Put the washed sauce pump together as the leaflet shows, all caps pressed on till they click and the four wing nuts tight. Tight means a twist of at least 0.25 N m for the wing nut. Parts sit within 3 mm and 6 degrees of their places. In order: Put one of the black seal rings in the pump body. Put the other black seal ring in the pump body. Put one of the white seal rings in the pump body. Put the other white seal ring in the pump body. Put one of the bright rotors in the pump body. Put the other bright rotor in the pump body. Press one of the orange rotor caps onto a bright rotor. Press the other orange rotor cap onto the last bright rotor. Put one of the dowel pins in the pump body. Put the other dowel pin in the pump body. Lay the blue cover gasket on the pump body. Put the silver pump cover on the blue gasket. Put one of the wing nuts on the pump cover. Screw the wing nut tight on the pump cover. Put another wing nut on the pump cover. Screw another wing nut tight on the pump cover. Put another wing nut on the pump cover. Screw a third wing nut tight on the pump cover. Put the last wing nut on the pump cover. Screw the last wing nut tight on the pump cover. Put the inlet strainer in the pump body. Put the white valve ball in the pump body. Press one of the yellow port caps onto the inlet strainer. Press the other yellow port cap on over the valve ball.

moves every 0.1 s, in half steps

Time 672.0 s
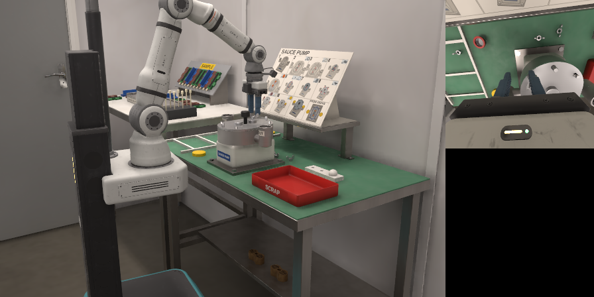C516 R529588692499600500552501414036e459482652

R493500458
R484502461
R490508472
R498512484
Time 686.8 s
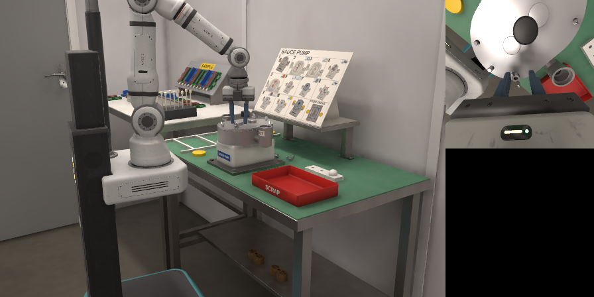C516 R513587647499600500599501486037e434477637

R538502516
R535500490
R528500466
R511500454
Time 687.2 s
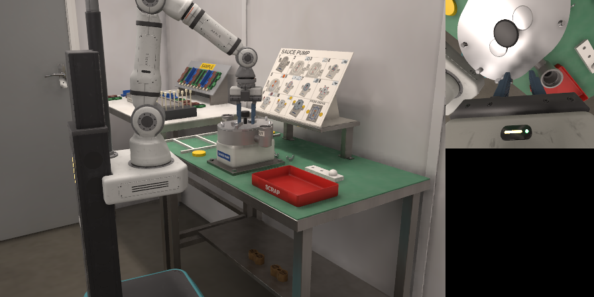C516 R518587644498600501599502485038e441478637

R491500450
R476500458
R464500481
R464500511
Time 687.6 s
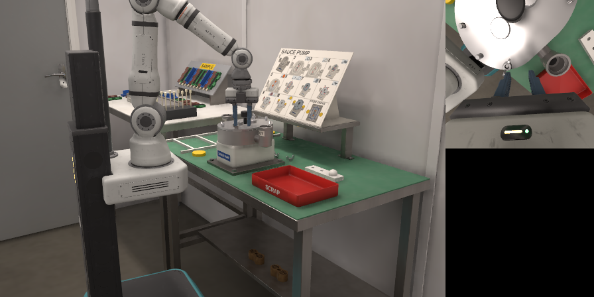C516 R514587638499600501599501485036e436477637

R472500534
R489500546
R509500550
R527500539
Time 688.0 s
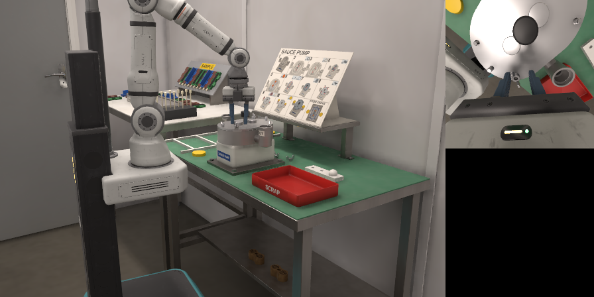C516 R513587647499600500599501486037e435477637

R538500516
R535500490
R528500466
R511502454
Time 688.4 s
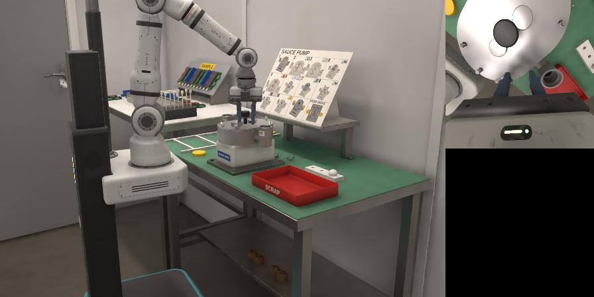C516 R518587644498600501599502485038e441478637

R491500450
R475500460
R462500484
R464500511
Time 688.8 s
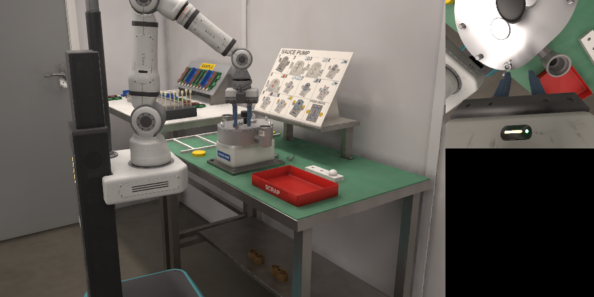C516 R513587638499600501599501485036e436477637

R471500532
R488500545
R509500550
R529500539
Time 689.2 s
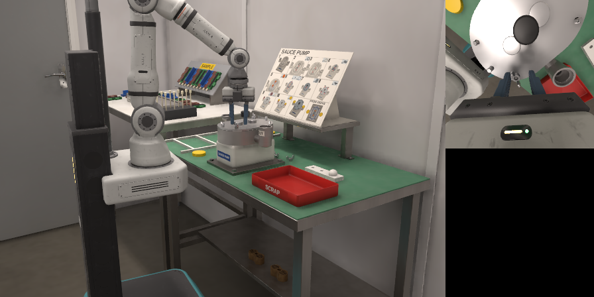C516 R513587647499600500599501486037e435477637

R538500516
R535500490
R529500468
R519494464
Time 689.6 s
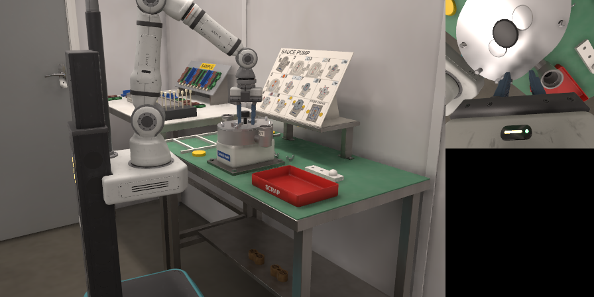C516 R519587644498600501599502485038e441478637

R506482476
R480476492
R441484506
R431498510
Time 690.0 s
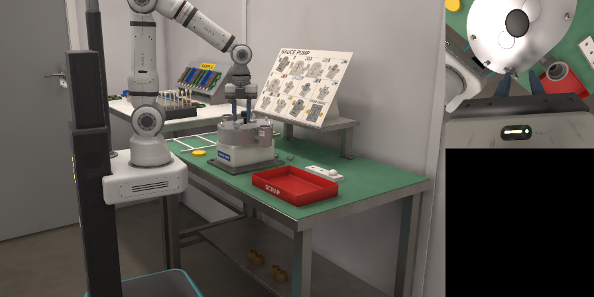C516 R512584643499600501599501486037e434477637

R462508505
R492518503
R503526501
R500526500
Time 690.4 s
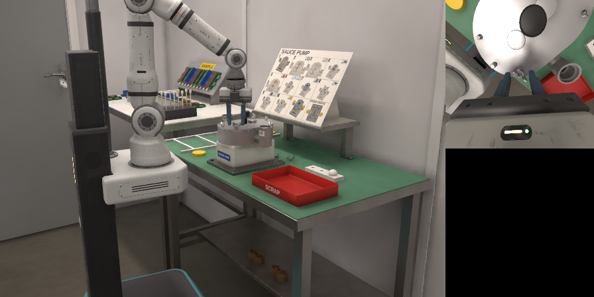C516 R509588644499600500599501486037e432477637

R500520500
R500512500
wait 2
R500500500
hold
R500500500500500500473
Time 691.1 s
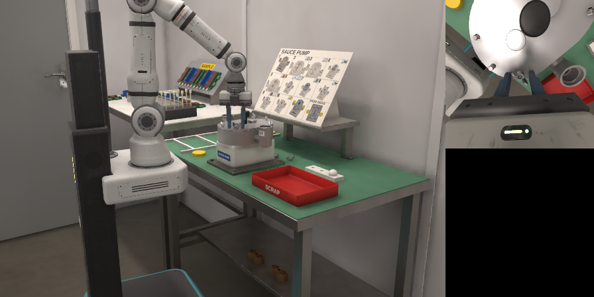C516 R509590644499600500599501486037e434477637

hold
hold
hold
hold
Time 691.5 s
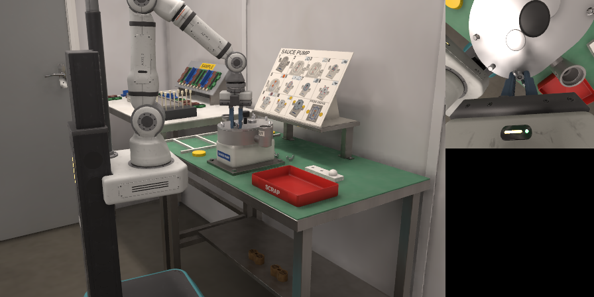C516 R509590644499600500599501486017e434477637

hold
R500500500500520500500
R500500500500558500500
R500500500500586500500
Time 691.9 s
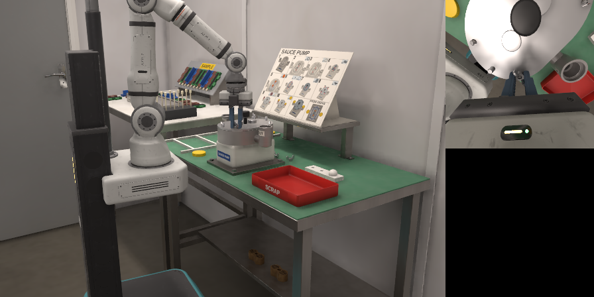C516 R509590644499600500595501468017e434477637

R500500500500594500500
R500500500500596500500
R500500500500596500500
R500500500500596500500
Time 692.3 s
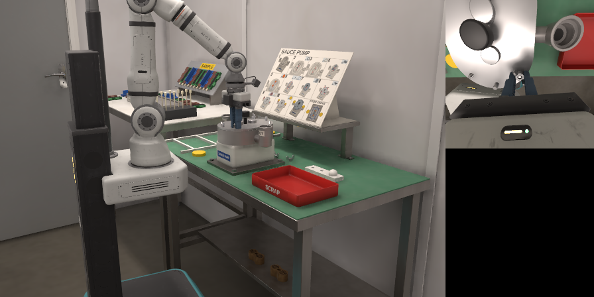C516 R509590644499600500552501415017e434477637

R500500500500596500500
R500500500500596500500
R500500500500596500500
R500500500501596502500
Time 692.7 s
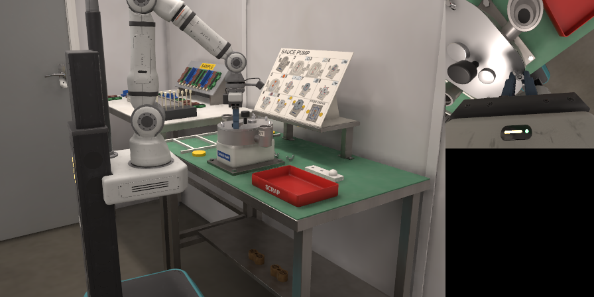C516 R509590644499600500485500401017e434477637

R500500500501596502500
R500500500500596500500
R500500500500596500500
R500500500500596500500
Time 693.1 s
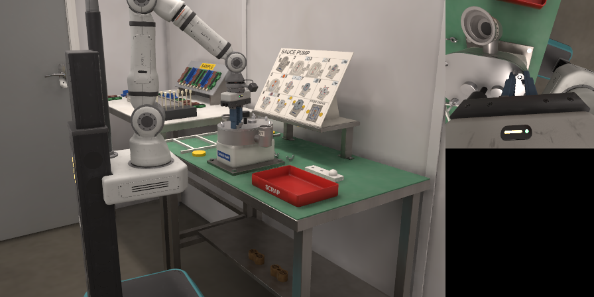C516 R509590644499600500425500434017e434477637

R500500500500596500500
R500500500500598500500
R500500500500598500500
R500500500500598500500
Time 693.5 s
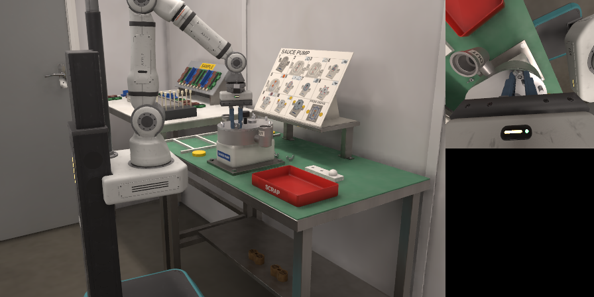C516 R509590644499600500400499497017e434477637

R500500500500596500500
R500500500500586500500
R500500500500568500500
R500500500500556500500
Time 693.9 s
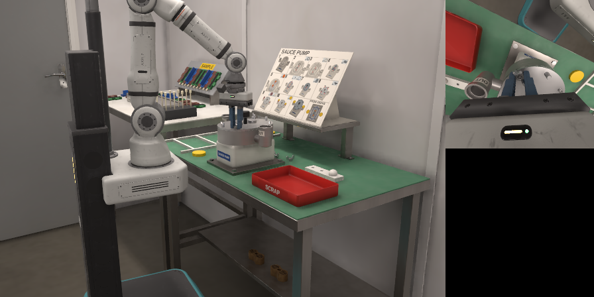C516 R509590644499600500416499554017e434477637

R500500500500550500500
R500500500500550500500
R500500500500550500500
R500500500500550500500
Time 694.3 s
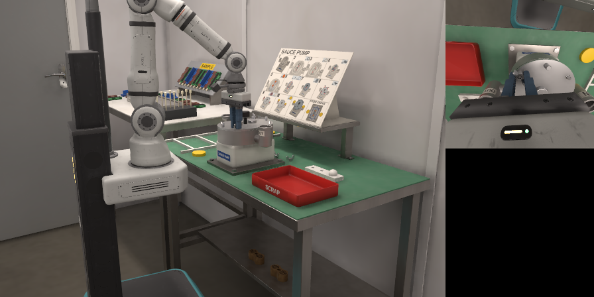C516 R509590644499600500439499579017e434477637

R500500500500552500500
R500500500500494500500
hold
hold
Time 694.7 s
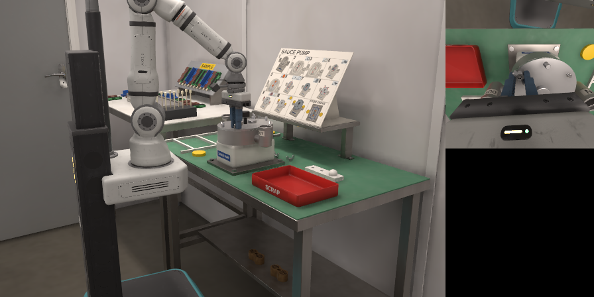C516 R509590644499600500440499580017e434477637

hold
hold
R500500500500506500514
hold
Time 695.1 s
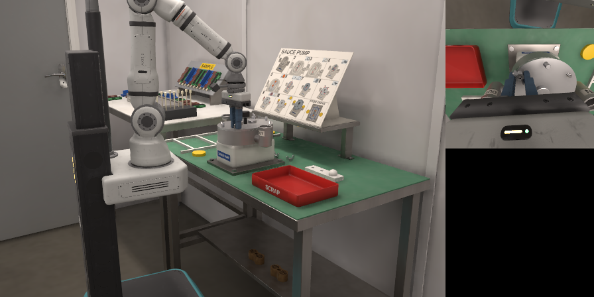C516 R509590644499600500441499580019e434477637

hold
hold
hold
hold
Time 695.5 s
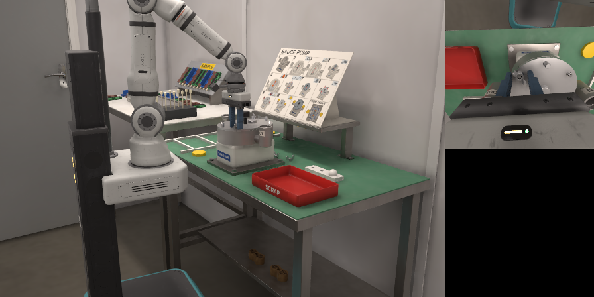C516 R509591644499600500442500582031e434477637

R500480500
R504462499500500500511
R523456492501496497500
R549464489506488494500
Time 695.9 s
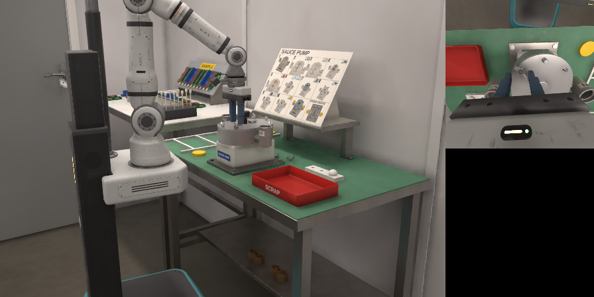C516 R511584643500600500441500581038e432477637

R588482496515472484500
R616494509525454476500
R629506522535442473500
R628514531540436471500
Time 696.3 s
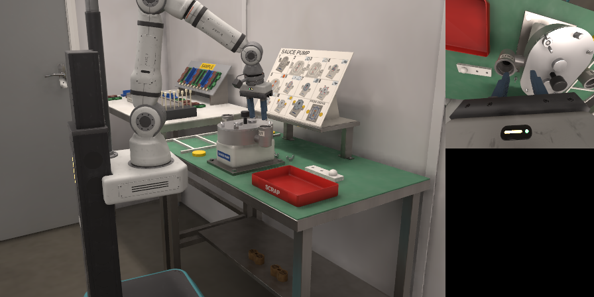C516 R533582645511597520420497560042e446478636

R622528533544436474500
R616542533546438479500
R599568528536452487500
R576592524525470493500
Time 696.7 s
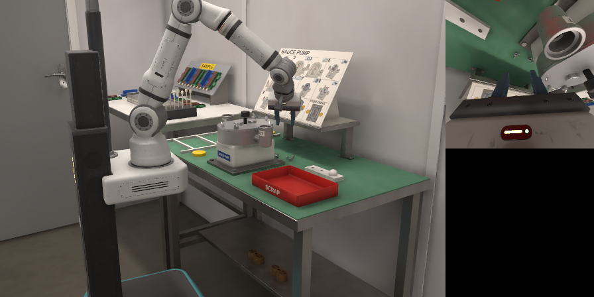C516 R557591651509585552402497521042e475487631

R546610526513486495500
R522618532
R506604553
R498584573500500500500
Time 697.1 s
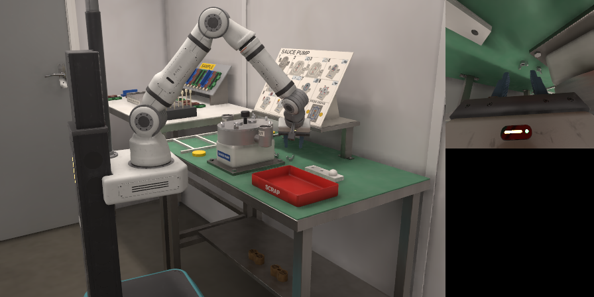C516 R563614659507582557401498515042e494499631

R495558570
R496536554
R497516529
R500504511
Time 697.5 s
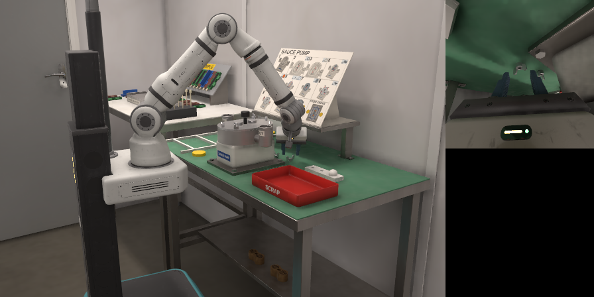C516 R562623670507582557401498515042e499503636

hold
hold
R500516511
R501530521
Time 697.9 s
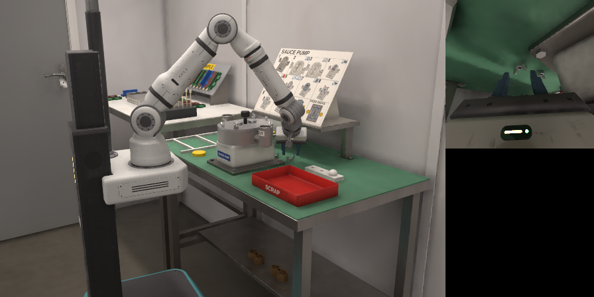C516 R562624671507582557401498515042e500503637

R504532522
R504522516500500500467
R501510508
hold
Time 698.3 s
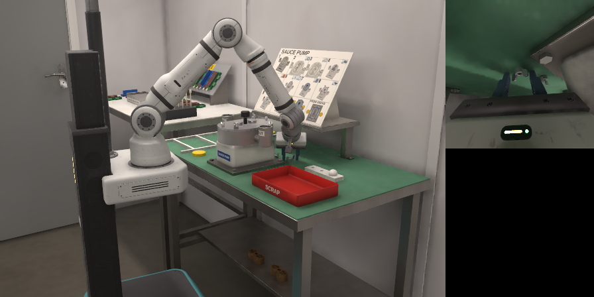C516 R563629674507582557401498515035e503506639

hold
hold
hold
R499498498
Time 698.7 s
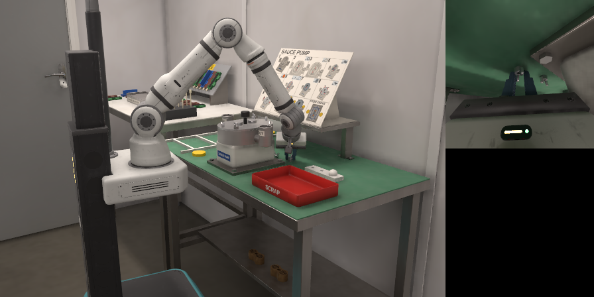C516 R563629674507582557401498515016e503506639

R500490494
R502482482
R505482454
R507480423500498500500
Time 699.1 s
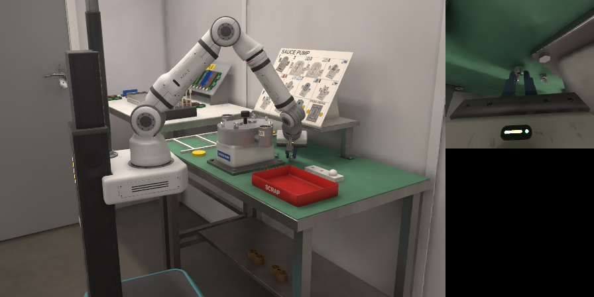C516 R563626670507582557401498515016e502505636

R504458416500488500500
R498432429500472500500
R489414451500446500500
R483406466500420500500
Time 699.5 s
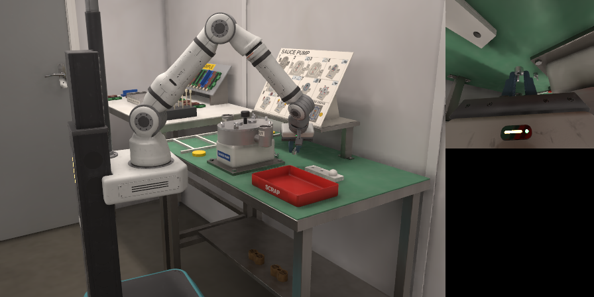C516 R563614655496581558400499494016e498502629

R479408478498408501500
R476416485499404503500
R473422490499404503500
R473424495501404502500
